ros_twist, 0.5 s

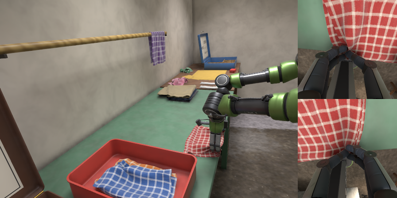R 401 -178 28, 0 -2 -100, 1 -100 2, 0, tips 0 -5 144, 12 5 147, -12 4 144. L 400 -5 28, 0 3 -100, 1 -100 -3, 0, tips 0 3 144, 12 -10 147, -12 -9 146. Base. Camera 308 717 521, 46 -83 -33, -89 -45 -10

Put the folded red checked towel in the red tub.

right_twist: {linear: {x: 0.006, y: 0.000, z: -0.003}, angular: {x: 0.00, y: 0.00, z: 0.00}}
right_gripper: {position: 0.000}
right_thumb: {thumb_x: 0.000, thumb_y: 0.000, thumb_z: 0.000}
right_index: {index_x: 0.000, index_y: 0.000, index_z: 0.000}
right_middle: {middle_x: 0.000, middle_y: 0.000, middle_z: 0.000}
left_twist: {linear: {x: 0.006, y: 0.000, z: -0.003}, angular: {x: 0.00, y: 0.00, z: 0.00}}
left_gripper: {position: 0.000}
left_thumb: {thumb_x: 0.000, thumb_y: 0.000, thumb_z: 0.000}
left_index: {index_x: 0.000, index_y: 0.000, index_z: 0.000}
left_middle: {middle_x: 0.000, middle_y: 0.000, middle_z: 0.000}
cmd_vel: {linear: {x: -0.020, y: 0.000}, angular: {z: -0.002}}
